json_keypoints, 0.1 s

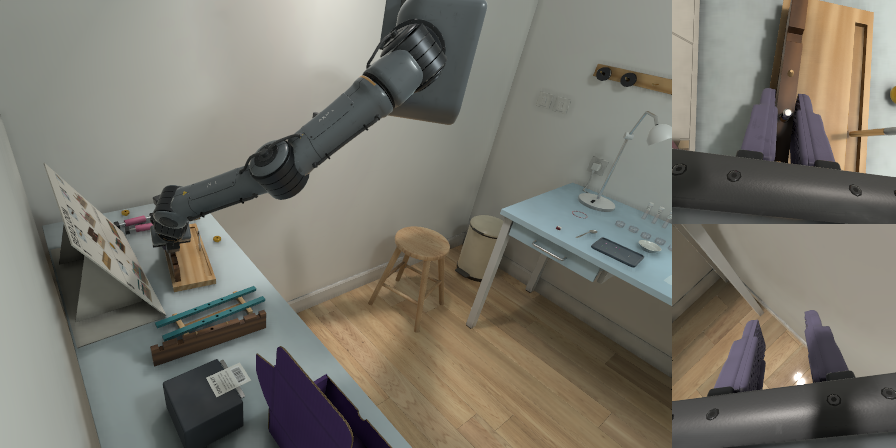R 382 -397 136, 69 12 -71, 17 -98 0, 38. L 621 228 55, 40 -54 -74, -81 -59 -1, 18. Base. Camera 49 1126 765, 10 -85 -52, -98 -18 10
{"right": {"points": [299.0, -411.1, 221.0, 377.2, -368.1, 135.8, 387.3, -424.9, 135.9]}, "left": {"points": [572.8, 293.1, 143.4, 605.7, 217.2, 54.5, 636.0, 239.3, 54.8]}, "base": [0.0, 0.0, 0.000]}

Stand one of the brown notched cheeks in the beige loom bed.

{"right": {"points": [299.0, -411.1, 221.0, 377.3, -368.1, 135.8, 387.3, -424.9, 135.9]}, "left": {"points": [572.9, 293.1, 143.8, 601.0, 213.6, 54.9, 641.1, 242.8, 55.3]}}
